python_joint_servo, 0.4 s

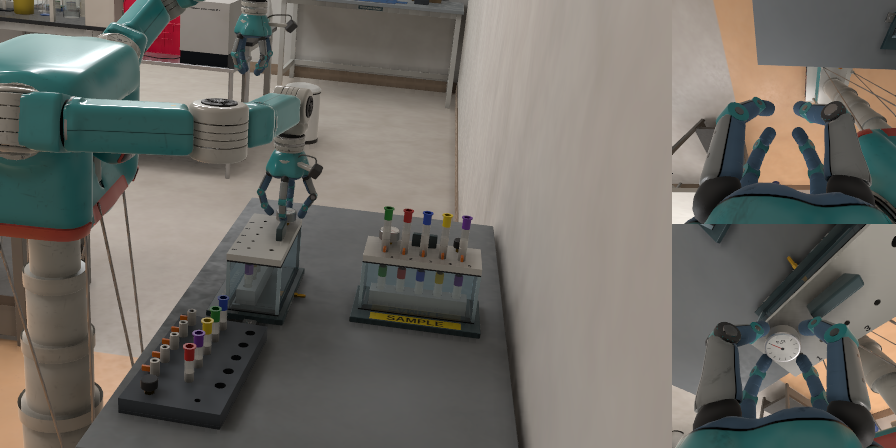R joints 92 15 -75 74 -90 88 81, 451 38 973, 1 -1 -100, -100 7 -1, 47, tips 0 -30 123, 30 0 124, 0 30 123, -30 0 124. L joints 73 105 -45 114 -63 106 -14, 321 440 1171, -1 -1 -100, 66 -75 0, 33, tips 0 23 123, 23 0 123, 0 -23 123, -23 0 123. Torso joints 462. Base. Camera 564 -1541 1555, -1 93 -36, 100 4 8
right.servo_j([1.605, 0.264, -1.315, 1.299, -1.567, 1.537, 1.417])
right.gripper.move(0.047)
right.move_thumb(0.000, -0.030, 0.123)
right.move_index(0.030, 0.000, 0.124)
right.move_middle(0.000, 0.030, 0.123)
right.move_ring(-0.030, 0.000, 0.124)
left.servo_j([1.271, 1.840, -0.782, 1.995, -1.092, 1.848, -0.248])
left.gripper.move(0.033)
left.move_thumb(0.000, 0.023, 0.123)
left.move_index(0.023, 0.000, 0.123)
left.move_middle(0.000, -0.023, 0.123)
left.move_ring(-0.023, 0.000, 0.123)
torso.move(0.462)
base.move(0.000, 0.000, 0.000)

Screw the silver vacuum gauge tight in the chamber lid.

right.servo_j([1.604, 0.266, -1.317, 1.301, -1.564, 1.529, 0.556])
left.move_index(0.024, 0.000, 0.123)
